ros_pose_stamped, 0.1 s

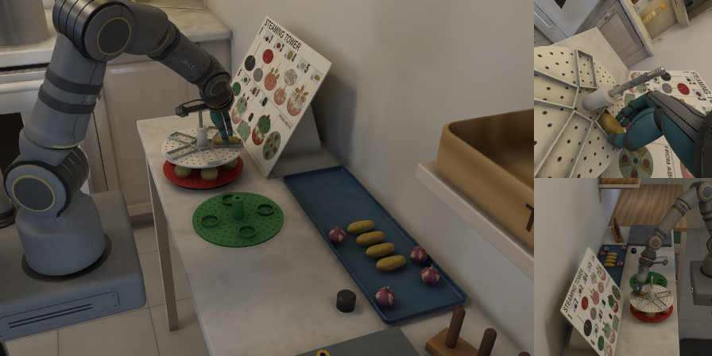R 424 253 93, 20 -5 -98, 27 96 0, 21, tips 13 21 104, 18 55 106, 3 54 105. Base. Camera 145 -779 639, 29 80 -53, 94 -34 1
pose: {position: {x: 0.4242, y: 0.2532, z: 0.0930}, orientation: {x: 0.137, y: 0.985, z: -0.013, w: 0.103}}
gripper: {position: 0.0214}
thumb: {thumb_x: 0.0128, thumb_y: 0.0205, thumb_z: 0.1043}
index: {index_x: 0.0178, index_y: 0.0549, index_z: 0.1058}
middle: {middle_x: 0.0034, middle_y: 0.0542, middle_z: 0.1053}
base: {forward: 0.0000, left: 0.0000, turn_left: 0.000}

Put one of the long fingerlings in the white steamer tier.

pose: {position: {x: 0.4264, y: 0.2496, z: 0.1117}, orientation: {x: 0.136, y: 0.985, z: -0.013, w: 0.103}}
gripper: {position: 0.0319}
thumb: {thumb_x: 0.0128, thumb_y: 0.0139, thumb_z: 0.1044}
index: {index_x: 0.0178, index_y: 0.0635, index_z: 0.1058}
middle: {middle_x: 0.0034, middle_y: 0.0627, middle_z: 0.1053}
base: {forward: 0.0000, left: -0.0001, turn_left: 0.000}
